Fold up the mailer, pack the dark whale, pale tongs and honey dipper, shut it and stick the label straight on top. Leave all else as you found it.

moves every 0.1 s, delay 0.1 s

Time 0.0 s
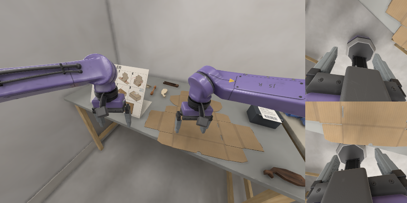C536 R541592322500600500600500499094e607534269 L467584323500600500600500499094e404529268 E500536

hold
R500497500 L500497500
R500490500e500491500 L500490500e500491500
R500481500e500482500 L500481500e500482500
R500474500e500475500 L500474500e500475500
R500475499e500474500 L500475499e500474500
R500480500e500478500 L500480500e500478500
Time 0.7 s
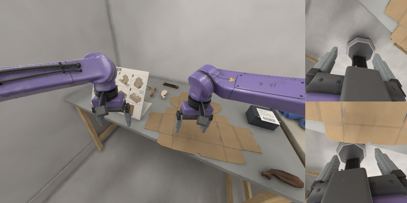C536 R541591322500600500600500499094e607534269 L467583323500600500600500499094e404529268 E500536

R500489500e500486501 L500489500e499486501
hold
hold
hold
hold
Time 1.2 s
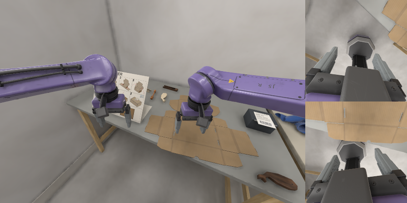C536 R541592322500600500600500499094e607534269 L467584323500600500600500499094e404529268 E500536

hold
B500500498
B500500492
B500500483
B500500472
B500500463
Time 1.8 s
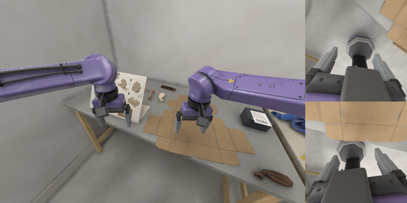C536 R541592322500600500600500499094e606534270 L467584323500600500600500499094e403529267 E500536

R502500500 L502500500 B500500454
B500500447
B500500440
R501500499 B500500433
B500500427
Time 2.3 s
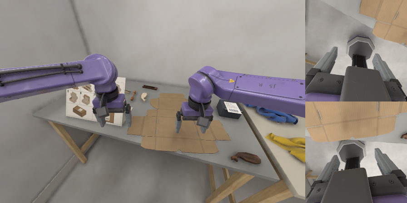C536 R542592322500600500600500499094e606534272 L467584323500600500600500499094e403529266 E500536

B500500422
B500500418
B500500415
L501500500 B500500414
B500500413
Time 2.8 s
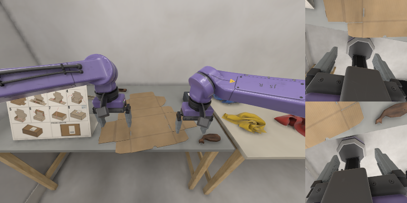C536 R542592322500600500600500499094e605534272 L467584323500600500600500499094e402529265 E500536

B500500413
B500500414
B500500417
B500500420
B500500425
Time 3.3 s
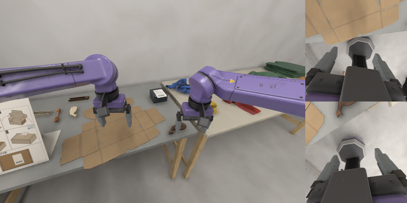C536 R542592322500600500600500499094e605534272 L468584323500600500600500499094e403529265 E500536

B500500430
B500500437
L499499499 B500500444
B500500452
B500500460
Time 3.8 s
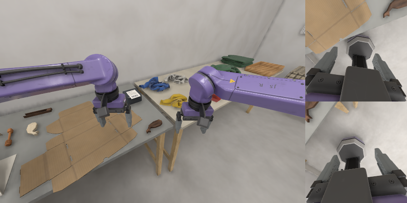C536 R542592322500600500600500499094e606534271 L467584323500600500600500499094e403529267 E500536

R499500500 L499500500 B500500468
B500500478
B500500488
R498499500 L498500500 B503500496
B514500500
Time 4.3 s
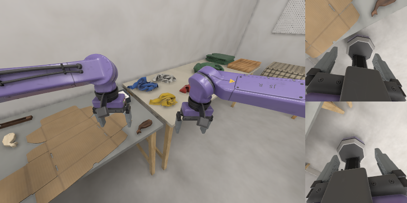C536 R541592322500600500600500499094e607534269 L467584323500600500600500499094e404529268 E500536

R499500501 B530500501
B545500501
B554500500
B558500500
B555500500
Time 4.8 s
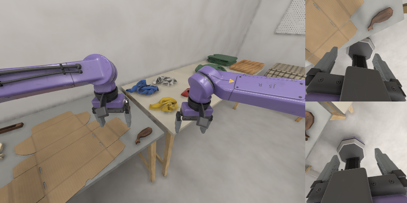C537 R541592322500600500600500499094e607534266 L467584323500600500600500499094e404529264 E500536

B545500501
B530500500
B513500501
B503500505
B499500515
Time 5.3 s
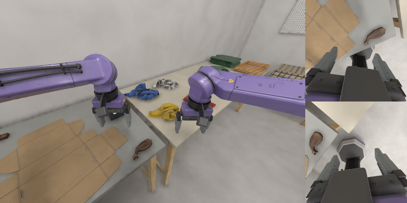C537 R541592322500600499600500499094e607534268 L467584323500600499600500499094e404529267 E500536

B499500527
R498501502 B499500539
L498501501 B500500549
B501500558
R499499499 B500500566
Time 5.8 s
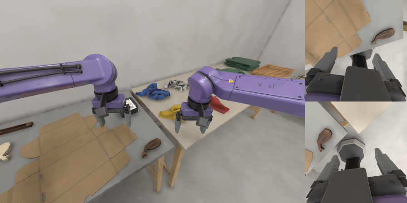C536 R541592322500600500600500499094e608534267 L467584323500600500600500499094e405529270 E500536

B500500572
L499500500 B500500578
B500500582
B500500584
R499500500 B500500585
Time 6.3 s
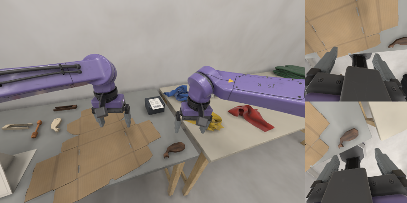C536 R541592322500600500600500499094e608534266 L467584323500600500600500499094e405529271 E500536

B500500584
B500500582
B500500577
B500500571
B500500564
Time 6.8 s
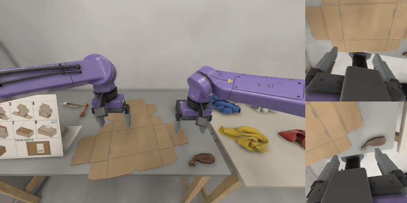C536 R541592322500600500600500499094e608534267 L467584323500600500600500499094e405529270 E500536

R501499499 B500500556
L501500500 B500500547
B500500536
R501500500 B500500525
R502500500 B500500514
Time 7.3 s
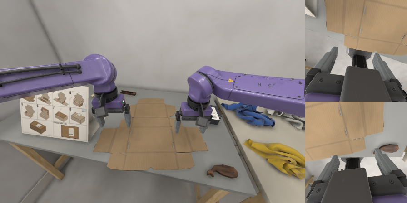C536 R541592322500600500600500499094e607534269 L467584323500600500600500499094e404529269 E500536

L502500500
hold
hold
hold
hold
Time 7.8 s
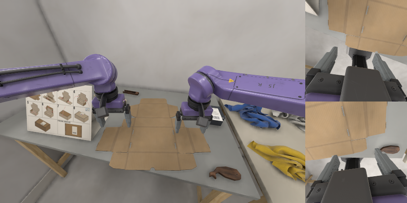C536 R541592322500600500600500499094e607534269 L467584323500600500600500499094e404529268 E500536

hold
R500500501501500500500
R500500505503501500500
R500501510505502501500
R499501517508503502500
R499501523512503503500
R498500529515504504500
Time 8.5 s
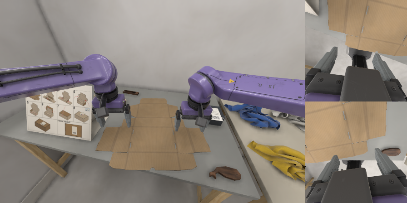C536 R541592325499600505600501497094e607534270 L467584323500600500600500499094e404529268 E500536

R497498534518505505500
R496495539521505507500
R494491543523505509500e506504498
R491487545525505511500
R488481546527504514500
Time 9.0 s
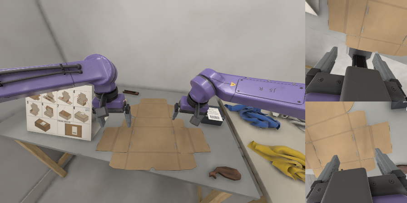C536 R540591341492594533599511492094e609537270 L467584323500600500600500499094e404529268 E500536

R484476545528502516500e509508498
R481469542529500519500e509508497
R477464537528498522500e509508497
R473459529528494525500e511510497
R470456519526490526500e511511498
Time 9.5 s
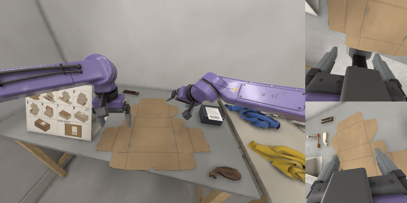C536 R533580360473568568592538499094e612540269 L467584323500600500600500499094e404529268 E500536

R468454508524486527500e512512497
R465454496521481527500e511513498
R464457483518477526500e511513497
R465461470515472524500e511513496
R468468457511468521500e511513496
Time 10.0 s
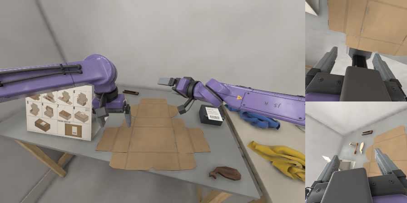C536 R518561363438525574567566535094e617544268 L467584323500600500600500499094e404529268 E500536

R472478447506465517500e511513496
R478491440501463510500e510512497
R486505438496463503500e508511497
R495520440491465495500e507509497
R504533446487469487500e506508497
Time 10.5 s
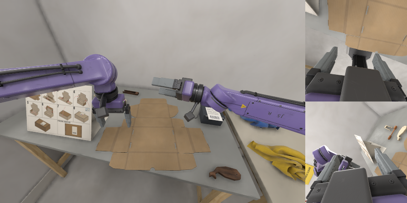C536 R506552341406502534524573564094e621550266 L467584323500600500600500499094e404529268 E500536

R513543455485474480500e505507498
R522551464484480474500e504506498
R530556473483487469500e503505498
R537558481483493466500e503504498
R543557489484498464500e503504498
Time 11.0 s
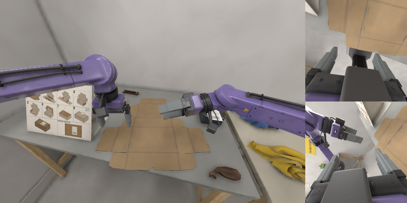C536 R513571321406533495525580554094e624553265 L467584323500600500600500499094e404529268 E500536

R549555496486503463500e502503499
R554551502489507462500e502503498
R557545507491511463500e502502498
R558539510494513465500e502502498
R557532512496515467500e501502499
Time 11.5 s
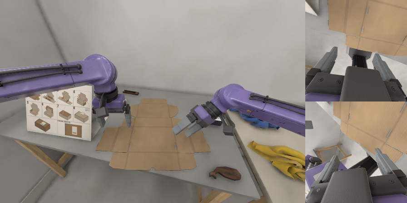C536 R534594319435575487568564535094e625555264 L467584323500600500600500499094e404529268 E500536

R555526513498516469500e501502499
R552519513499516472500e501502499
R547514513500516476500e501501499
R542510512502514479500e501501499
R535507510502513482500e501501500
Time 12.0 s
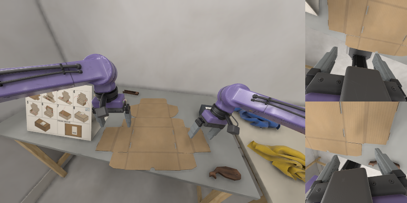C536 R558606325472596494595528513094e626556263 L467584323500600500600500499094e404529268 E500536

R528504508502510486500e500500500
R521502506502508490500
R514501504502505493500
hold
hold
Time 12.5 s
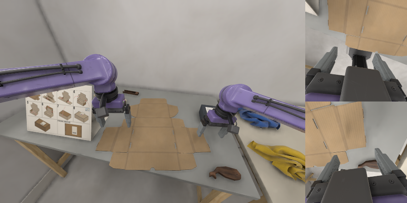C536 R570608328491600500600509499094e626556262 L467584323500600500600500499094e404529268 E500536

R500500500
hold
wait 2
R500500500 L495503502
L485510507500501498500e485515504
L472520512500502497500e472529506
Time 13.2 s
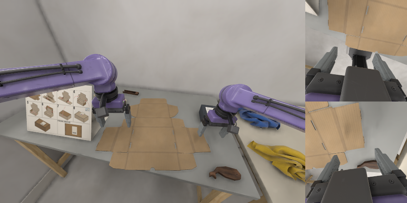C536 R571608328493600500600507498094e626556262 L467584323500600500600500499094e403529268 E500536

L458531516500502495500e461543506
L448539517500502496500e457550501
L444544514500500496500e458553495
L446542510500499498500e464549490
L455536505500498499500e473540488
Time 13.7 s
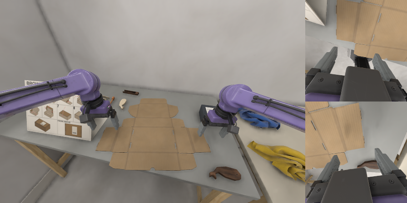C536 R571608328493600500600507498094e627556262 L449598329506600500600494496094e388547269 E500536

L470524502e483526490
L486512500
hold
hold
hold
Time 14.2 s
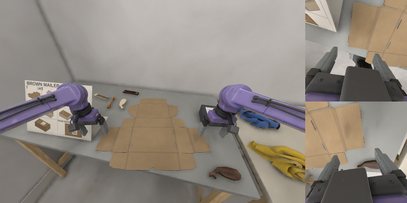C536 R571608328493600500600507498094e626556262 L436608331507600500600493498094e380558265 E500536

hold
R500518502500500500462 L500518501500499500462
R501537505e502514506 L500537503
R502551506499499500500e502519509 L501551504500499500500
R501551507e501517509 L501550505
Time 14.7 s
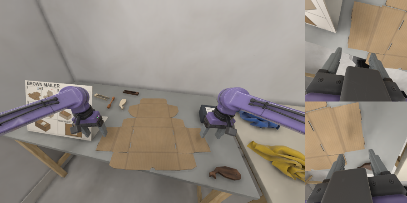C536 R571613329493600500600507498056e627558264 L436613331507600500600493499058e380560266 E500536

R501543505e500514508 L501543503
R500535502 L500535501
R500525500 L500525500
R500517500 L500517500
R500509500 L500509500
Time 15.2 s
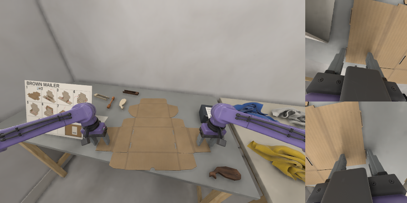C536 R571632331493600499600507499056e627564267 L437632332507600500600493499056e380565269 E500536

hold
hold
R495503500 L505503500
R490502500 L509501500
R490501500 L510501500
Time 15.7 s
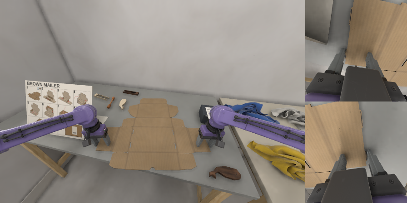C536 R571633331494600500600506499057e626564268 L437633333506600500600494499056e380565270 E500536

L508500500
R492497500 L507497500
R492492500 L508492500
R491486500 L509486500
R490481499500500503507 L511481499500500497507
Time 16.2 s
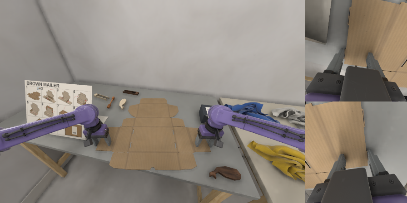C536 R570632331496600500600504499059e626563268 L437632332504600500600496499059e381564270 E500536

R486478499 L514478499
R483477499 L517476499e503494502
R479477499 L521477499
R476479500 L524479499
R473483500e493494507 L527484499
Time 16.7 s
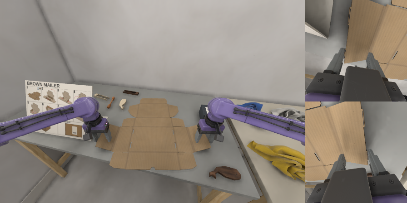C536 R567623332497600500600503499060e624558269 L440622333503600500600497499059e383560271 E500536

R471488500 L529488499
R470493500 L530493500
R474497500 L526497500
R496497502 L504497502
R518496507 L482496507
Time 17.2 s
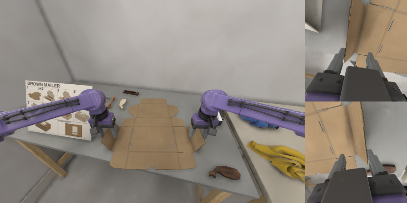C536 R557614332497600501600503499058e619553274 L450614333503600501600497499058e388554276 E500536

R522497523 L479496524e496508500
R511496540e488501517 L490496541
R494499554e471499535 L507500554
R485504562e461501542 L515504561
R480506564e454503544 L521505563
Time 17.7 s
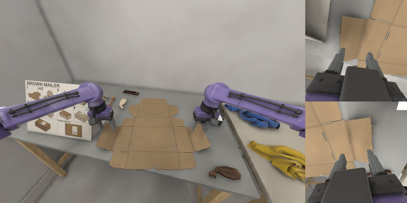C536 R562613343493600500600507499056e616554277 L446613344507600500600493499056e390555279 E500536

R479508560e452508542 L522507560
R478517549 L523517550
R478529537 L522529537
R480540521 L520540522
R483542510 L517542510
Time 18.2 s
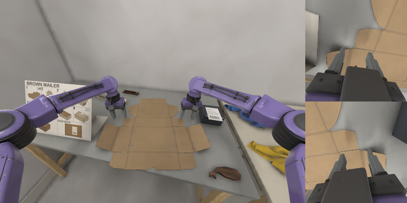C536 R553619367493600499600507499056e596558294 L455619368507600499600493499056e411559296 E500536

R489536502 L511535502e505516506
R495525499 L506524499
R498513499 L502513499
hold
hold
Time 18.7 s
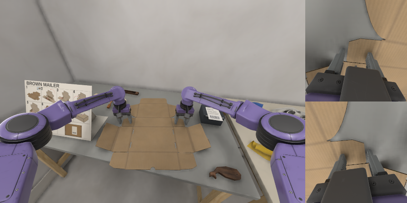C536 R548633369493600500600507499056e592563297 L460633371507600500600493499056e414565299 E500536

R495502500 L505501500
R491502500 L509501500
R490502500 L509501500
R494501500 L505500501
R495497500 L504496501
